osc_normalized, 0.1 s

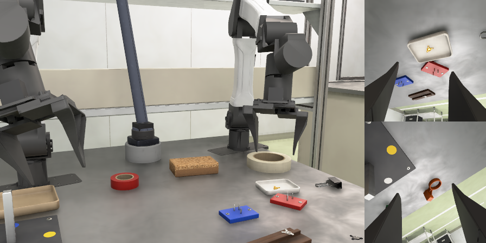R 341 -311 120, 43 12 -89, 38 87 31, 75. L 343 149 86, 21 -26 -94, 79 61 1, 75. Camera 857 -424 283, -83 53 -18, 54 84 0

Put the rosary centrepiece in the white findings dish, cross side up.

[0.000, 0.000, 0.000, 0.000, 0.000, 0.000, -1.00, -0.026, 0.014, 0.046, -0.010, -0.006, 0.002, -0.99]
